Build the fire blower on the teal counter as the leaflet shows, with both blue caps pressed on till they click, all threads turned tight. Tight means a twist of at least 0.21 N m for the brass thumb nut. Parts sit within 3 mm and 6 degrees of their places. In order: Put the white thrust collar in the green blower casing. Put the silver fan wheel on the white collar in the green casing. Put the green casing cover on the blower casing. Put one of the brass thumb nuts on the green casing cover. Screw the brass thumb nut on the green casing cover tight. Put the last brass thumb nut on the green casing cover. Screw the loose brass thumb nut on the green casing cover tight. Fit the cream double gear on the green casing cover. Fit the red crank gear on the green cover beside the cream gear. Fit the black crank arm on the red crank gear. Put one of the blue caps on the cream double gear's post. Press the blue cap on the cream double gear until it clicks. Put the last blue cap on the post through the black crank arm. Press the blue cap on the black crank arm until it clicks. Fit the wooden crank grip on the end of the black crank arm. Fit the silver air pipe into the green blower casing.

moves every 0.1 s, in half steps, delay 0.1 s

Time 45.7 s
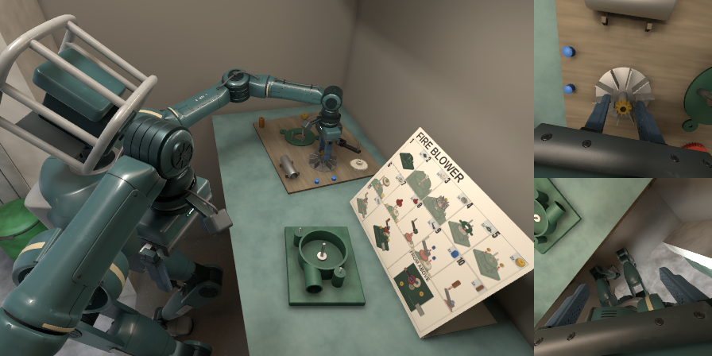C542 R467613325500600500460500409110e432590266 L551677473500600500481500598040e477618487

L501498502500500500460
hold
L500500500
hold
hold
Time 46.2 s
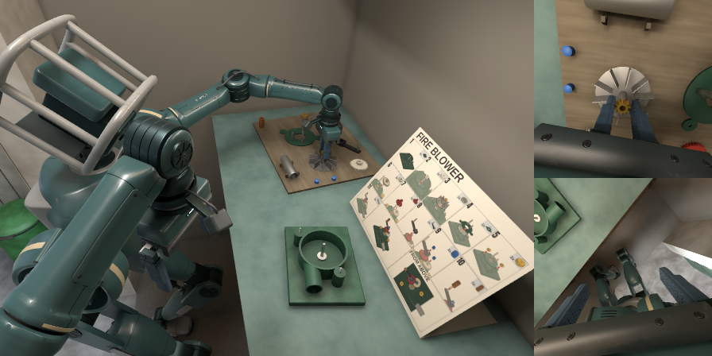C542 R467613325500600500460500409110e432590266 L551676473500600500481500598022e477618487

hold
L500492500
L500476500
L500454496
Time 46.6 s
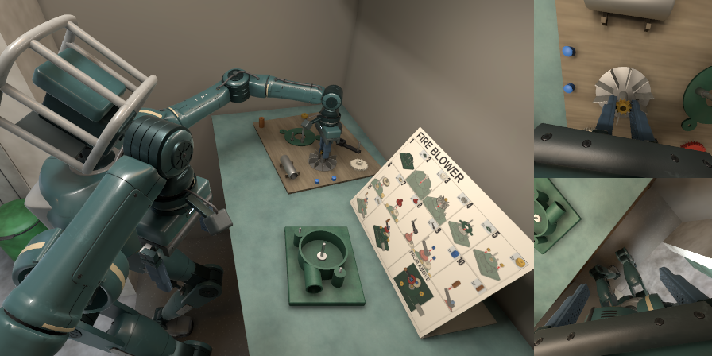C542 R467613325500600500460500409110e432590266 L551676473500600500481500598022e477618487

L499438489500502500500
L495438464500508500500
L489450427500518500500
L484464394501524502500e508472471
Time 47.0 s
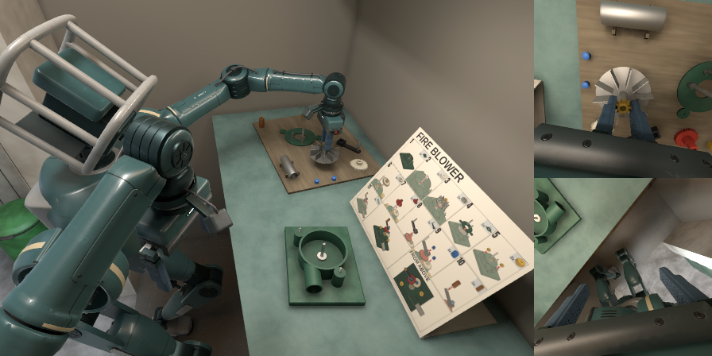C542 R467613325500600500460500409110e432590266 L550664468500600500485500599022e477614485

L481476379501526502500e513474464
L479480376500528500500e518478460
L479484376500530500500e519482454
L481482375500528500500e522484446
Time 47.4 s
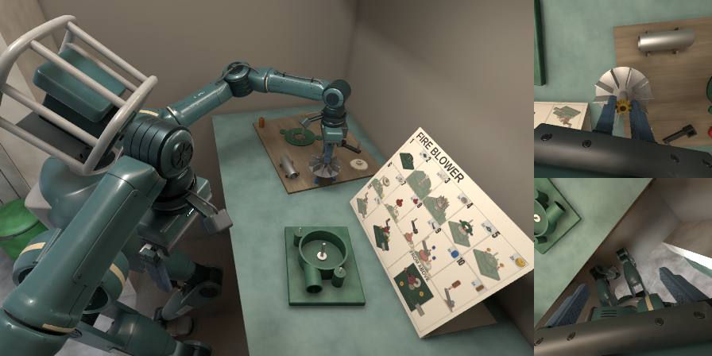C542 R467613325500600500459500409110e432590266 L546659443500600500505500600022e480609478

L483482374500528500500e524486438
L481482375498528501500e524486432
L481482375498528501500e521488426
L482482377500528500500e519490418
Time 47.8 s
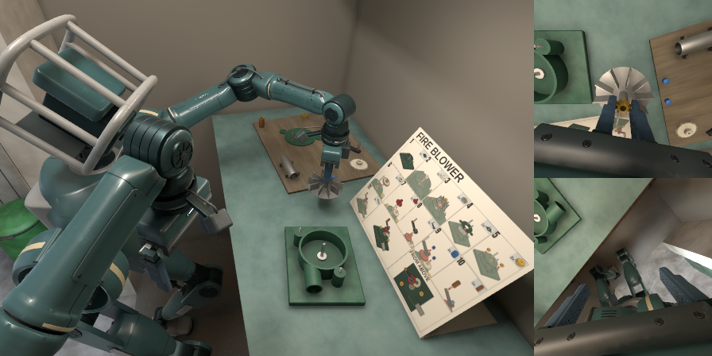C542 R467613325500600500460500409110e432590266 L543655416500600500526500597022e485606465

L481482375500528500500e515492411
L481482375499528498500e511494407
L481482375499528498500e506498398
L484488385500526500500e500504399
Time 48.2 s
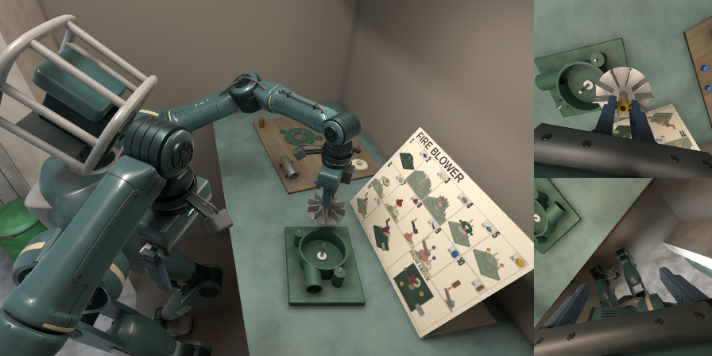C542 R467613325500600500460500409110e432590266 L539651392500600500543500590022e488604447

L487498399498524501500e497508407
L490512429498516501500
L496528466499508498500
L500530491
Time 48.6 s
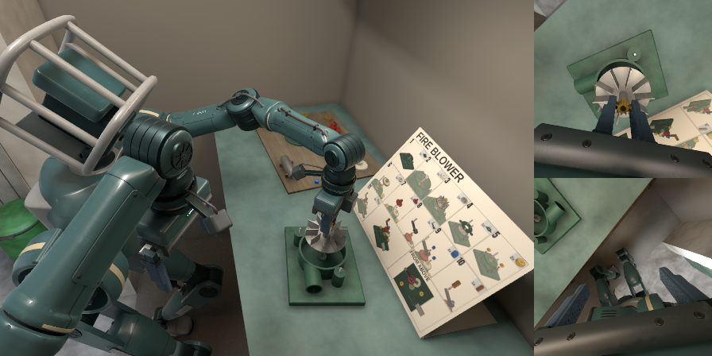C542 R467613325500600500460500409110e432590266 L536652370500600500558500582022e488605428

hold
hold
hold
hold
hold
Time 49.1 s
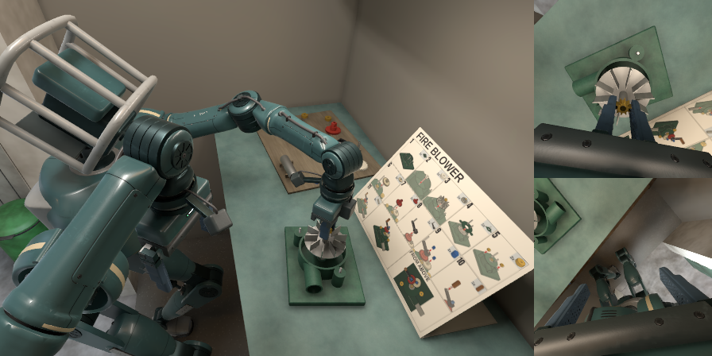C542 R467613325500600500460500409110e432590266 L536655370501600500558500581022e489607428

L501500502
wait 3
L500504500
L499508498
L500512500501500502500
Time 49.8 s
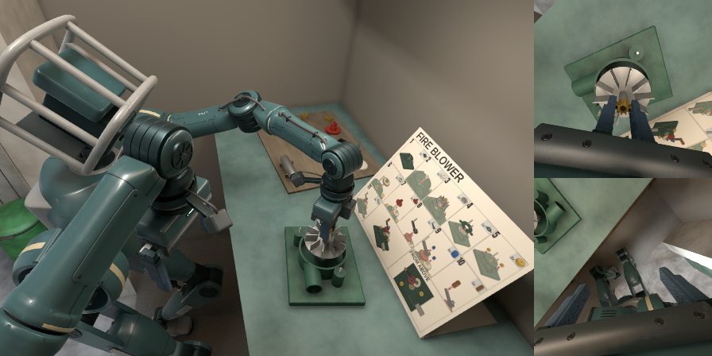C542 R467613325500600500460500409110e432590266 L537655370501600500558500581022e489607428

L498514501
L500514500
L500514500
hold
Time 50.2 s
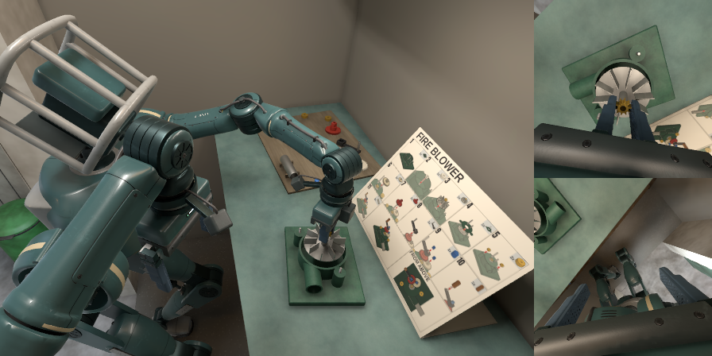C542 R467613325500600500460500409110e432590266 L536658370500600500558500581022e489609428

hold
hold
L500512500
L500524500
L500532500
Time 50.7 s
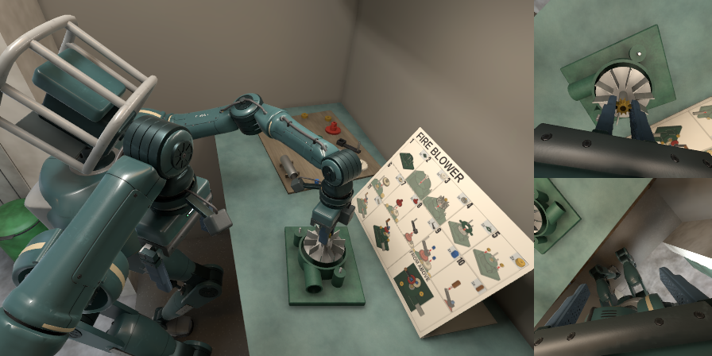C542 R467613325500600500460500409110e432590266 L536659370500600500558500581022e490610429

L500532500
L501530502
L501522502
L500514500
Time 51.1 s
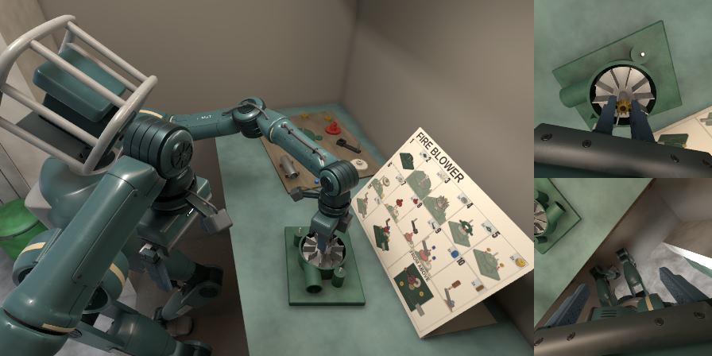C542 R467613325500600500460500409110e432590266 L536667370500600500558500581022e491613430

L500512500
L500510500
L501508502
hold
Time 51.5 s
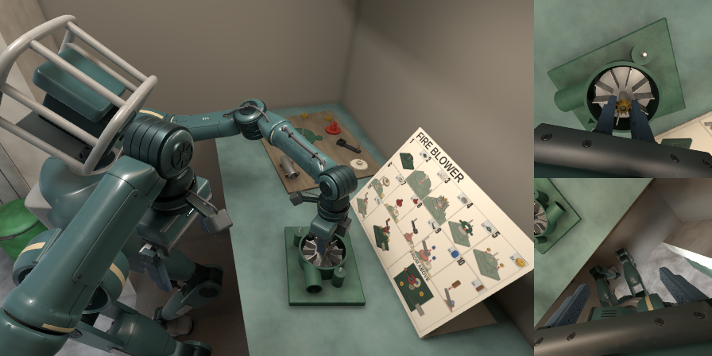C542 R467613325500600500460500409110e432590266 L536670370500600500558500581022e491614430

hold
L502502499500500500500
hold
L502504499500500500510
L500504500500500500508
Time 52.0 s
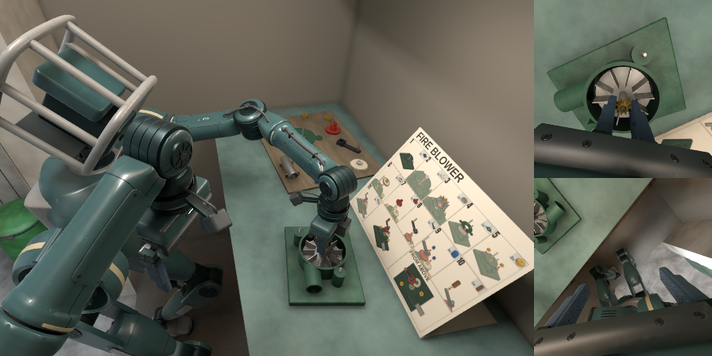C542 R467613325500600500460500409110e432590266 L536670370500600500558500581022e491614430

L500502500
hold
L500494500e497490499
L500478500e493482499
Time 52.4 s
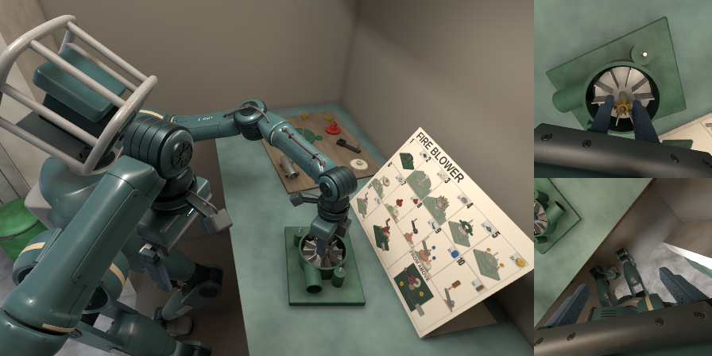C542 R467613325500600500460500409110e432590266 L536670370500600500558500581030e491615430

L499456503
L501440515500498500500
L499436534500494500500
L501456572500486500500
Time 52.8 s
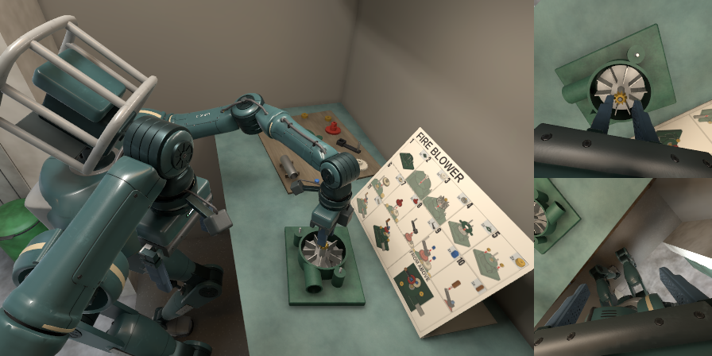C542 R467613325500600500460500409110e432590266 L537661372500600500557500582030e490610430

L500482606500478500500e495476599
L500496623500476500500e489482614
L499500624500476500500e482490610
L499502624501476502500e476496602
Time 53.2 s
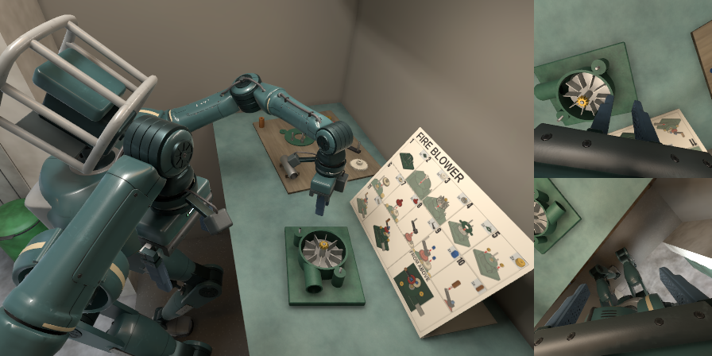C542 R467613325500600500460500409110e432590266 L536657394500600499544500590030e488605449

L500502623501474502500
L500500623501474502500
L499500624500476500500
L500502623500476500500e460506579
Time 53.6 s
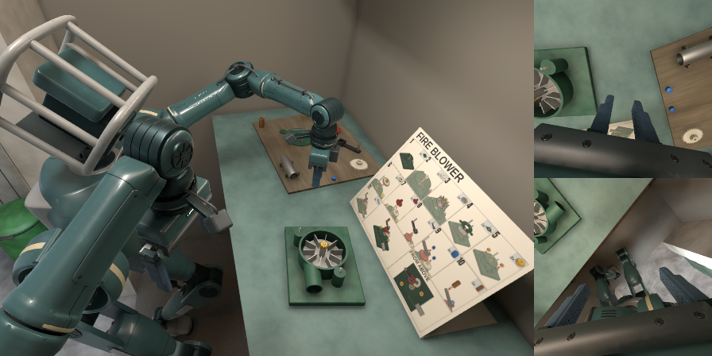C542 R467613325500600500460500409110e432590266 L536657421500600499527501596030e483605470

L501500625500476500500e459502568
L500500623501476502500
L500500623503476501500
L500500623502476499500
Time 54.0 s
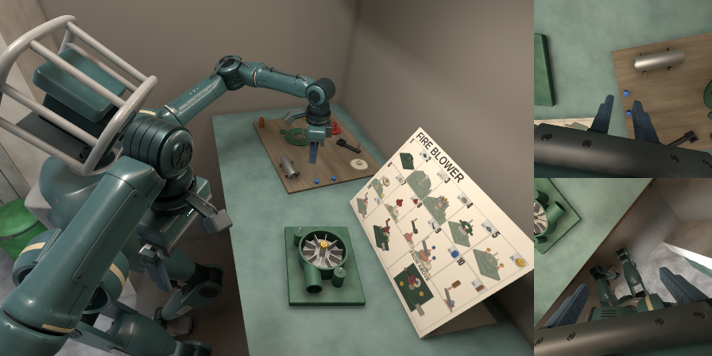C542 R467613325500600500460500409110e432590266 L536657447500600499509501600030e474607486

L500500623500474500500
L500502623500474500500e465512538
L502502623501476502500e470508529
L502500623502476499500e473508525
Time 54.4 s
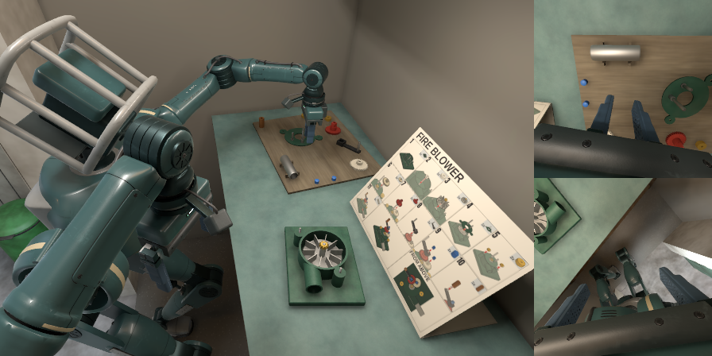C542 R467613325500600500460500409110e432590266 L536657470500600499493501600030e466611496

L501502621502476499500
L499504608500478500500
L500510588501482502500
L501520555
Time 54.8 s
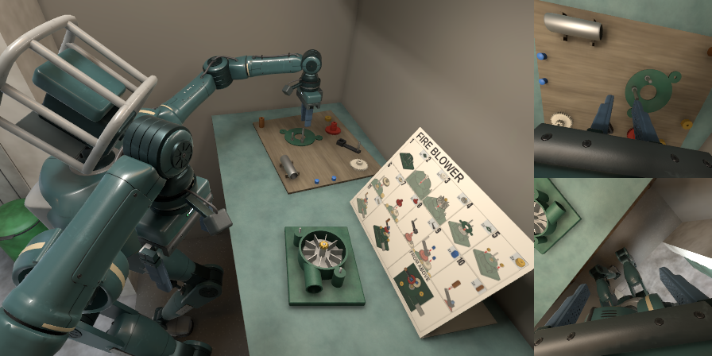C542 R467613325500600500460500409110e432590266 L535658498500600499474501597030e461613501

L501530524502496499500
L501522506
L500508500
hold
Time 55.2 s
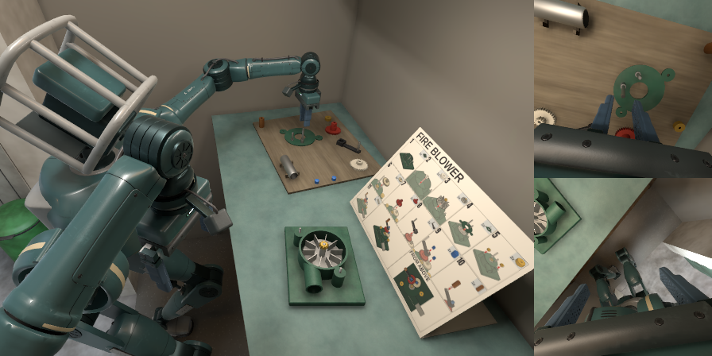C542 R467613325500600500460500409110e432590266 L535663503500600500471500596030e461616502

L500500500
L500502500500500500497
L500516500
L500532500
L500542500
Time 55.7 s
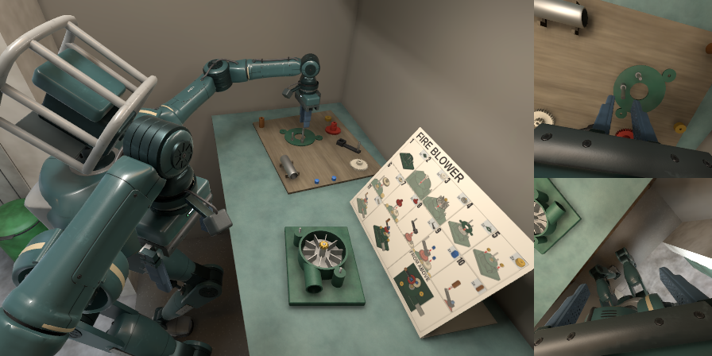C542 R467613325500600500460500409110e432590266 L535665503500600500471500596027e461616502

L499542498e496508505
L499542498
L500540500
L498538501
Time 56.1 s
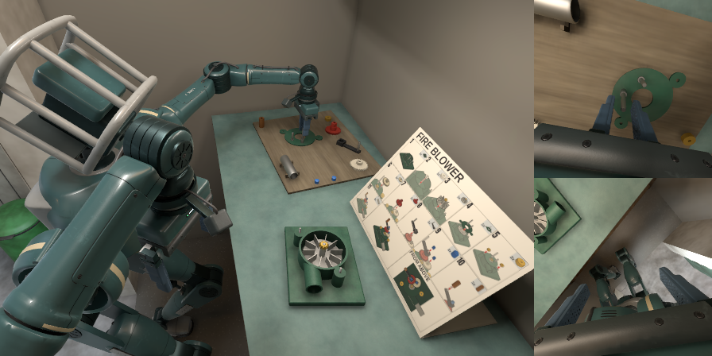C542 R467613325500600500460500409110e432590266 L535674503500600500471500596027e460619503

L498532501
L500520500
hold
L500500500
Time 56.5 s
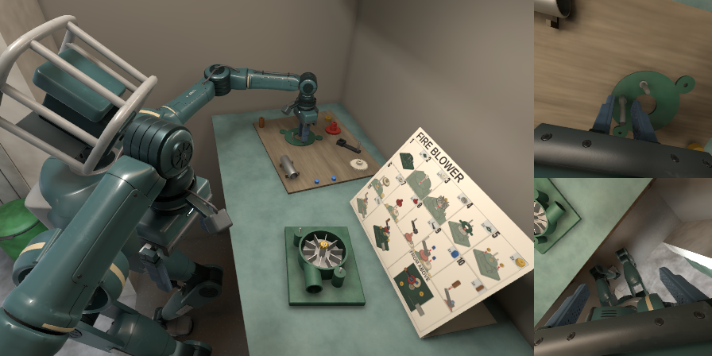C542 R467613325500600500460500409110e432590266 L535679503500600500471500596027e460621504

hold
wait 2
L500500500500498500473
hold
L500500500500500500500
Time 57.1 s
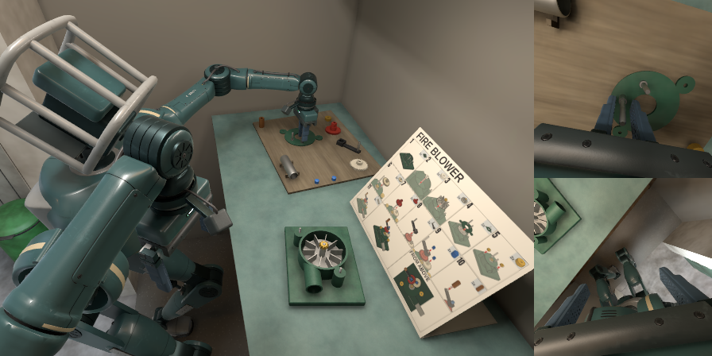C542 R467613325500600500460500409110e432590266 L535679503500600500470500596019e460621504

hold
hold
hold
L500492500
L500476500
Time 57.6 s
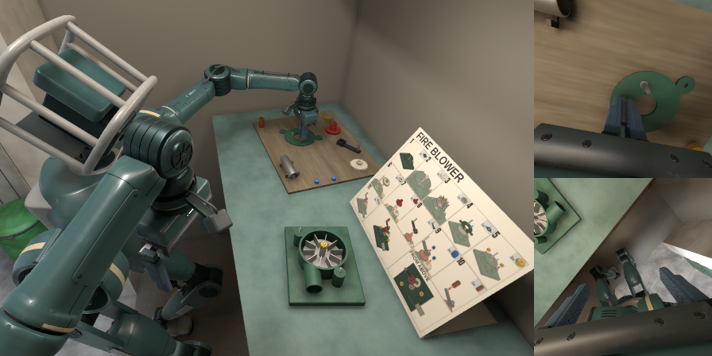C542 R467613325500600500460500409110e432590266 L535679503500600500471500596008e460621504

L500456496500504500500
L501440488500510500500
L501440468500528500500
L503454436500556500500e507476487
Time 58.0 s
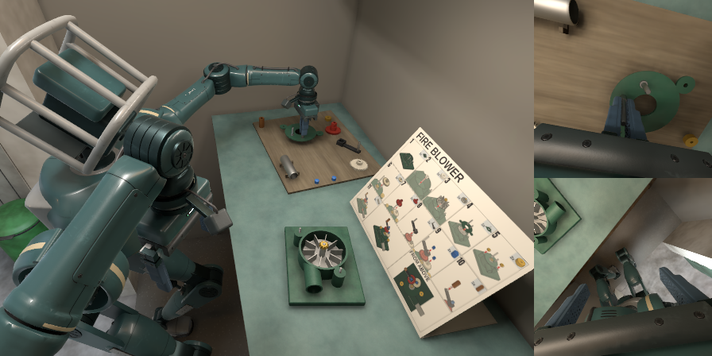C542 R467613325500600500460500409110e432590266 L535672502500600500474500597008e460619503

L504468408502580499500e512478485
L504478394502592499500e521484480
L503484391500596500500e524486477
L503488393500596500500e528486472
